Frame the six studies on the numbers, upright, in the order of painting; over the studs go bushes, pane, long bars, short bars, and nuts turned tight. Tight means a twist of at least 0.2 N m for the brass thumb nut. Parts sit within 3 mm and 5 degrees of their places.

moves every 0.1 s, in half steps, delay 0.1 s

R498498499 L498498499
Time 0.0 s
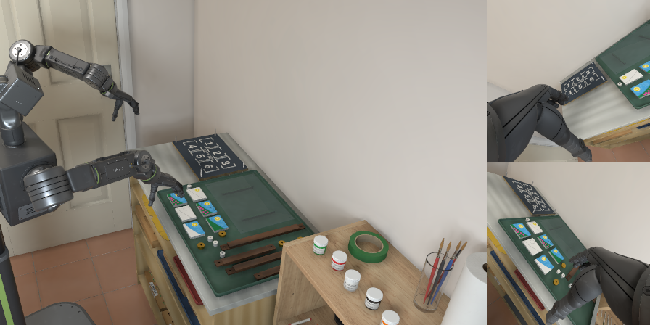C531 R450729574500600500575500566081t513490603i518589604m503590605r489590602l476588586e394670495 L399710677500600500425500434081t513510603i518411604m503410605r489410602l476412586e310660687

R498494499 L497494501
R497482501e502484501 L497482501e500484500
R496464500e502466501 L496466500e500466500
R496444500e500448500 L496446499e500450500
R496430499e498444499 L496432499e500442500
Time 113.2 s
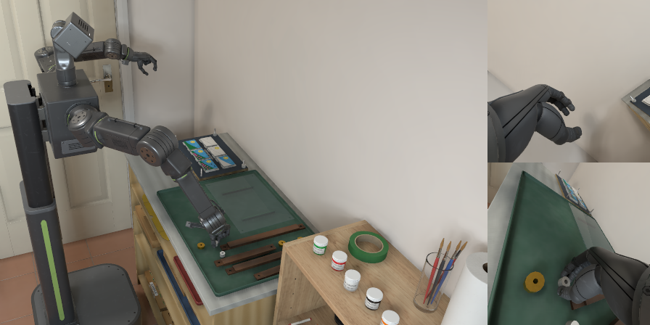C531 R492782585500600500523500597013t513524605i520550606m505549606r492534555l482533550e447678567 L404707787536591522423542452028t513481604i520441605m505440606r492466556l482467550e296694768

Rt501512497i499495498m500498498r500500498l500500498
Rt501513497m500497498l501500498
Rt501511497i499494498r500500497
R498496499i499493498m500495498l501501498
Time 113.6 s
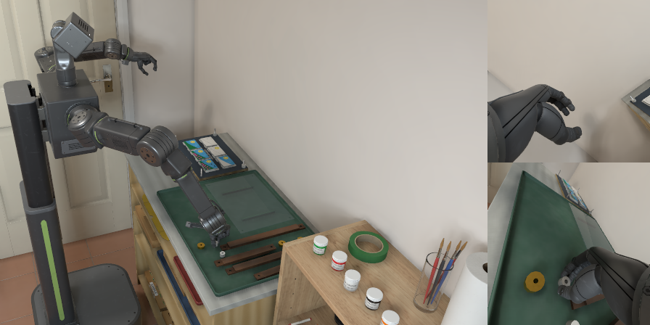C531 R492782585500600500523500597011t513526604i520549606m505550605r492534554l482533549e447678567 L404707787536591522423542452028t513481604i520441605m505440606r492466556l482467550e296694768

R498490499t501511497r500500498l501500498
R498472499r500500498l500500498
R498446499r500500498l500500498
R498426499r500500498l500500498
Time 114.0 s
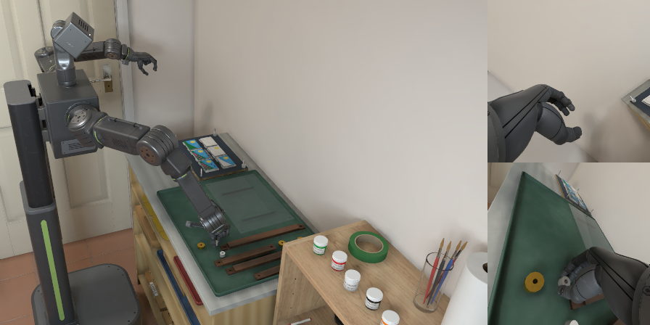C531 R492781585500600500523500597011t512526604i520549606m506550605r492533552l483533547e447677567 L404707787536591522423542452028t513481604i520441605m505440606r492466556l482467550e296694768

R498412499t502512497m499495498r500500498
R498420499r500501498l500500498
R498440499
R498464499
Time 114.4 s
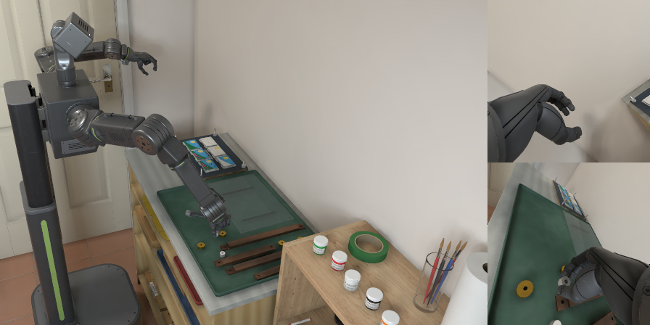C531 R492767585500600500523500597011t513526605i520549606m505549605r492534549l482533544e444665567 L404707787536591522423542452028t513481604i520441605m505440606r492466556l482467550e296694768

hold
Rt501512496i498493497r500501499l500501500
hold
hold
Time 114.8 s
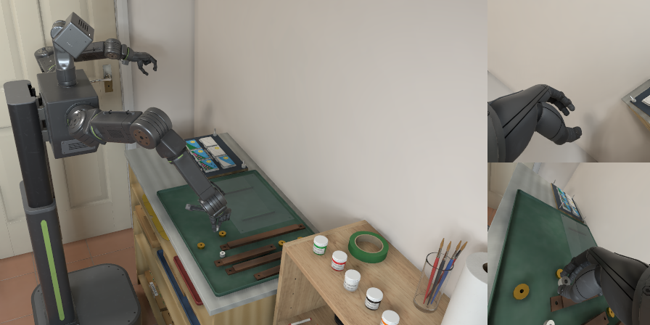C531 R492764584500600500523500597010t513526604i520549606m505549605r492535548l482534543e443664567 L404707787536591522423542452028t513481604i520441605m505440606r492466556l482467550e296694768

B500504500
Rr499501499l500501499 B501515499
B502527499
B502532498
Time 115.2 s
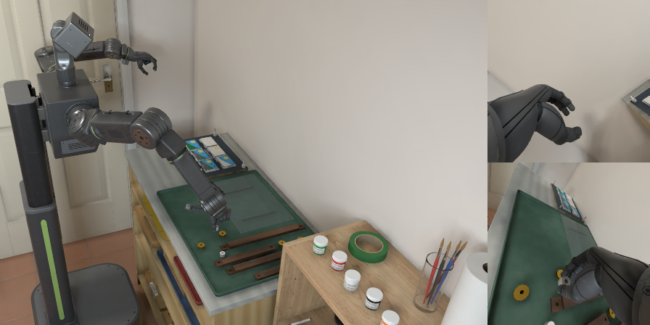C531 R491765586500600501523499597010t513526604i520550605m505549605r492536547l482535543e441664572 L404706788536591523423542453028t513481604i520441605m505440606r492466556l482467550e295694773

B501524499
hold
hold
hold
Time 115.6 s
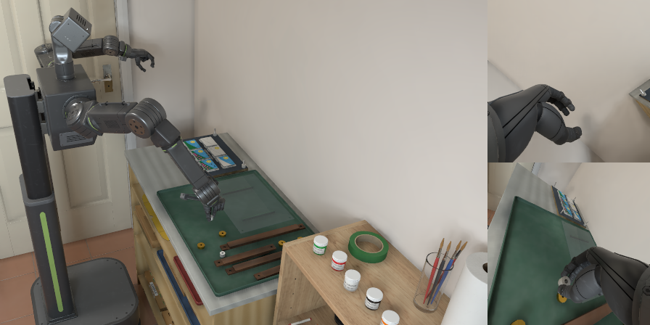C531 R486763597500600499523501597010t513526604i520550605m505549605r491536547l482535543e438664578 L399708800536591521423542452028t513481604i520441605m505440606r492466556l482467550e292694779

hold
hold
hold
hold
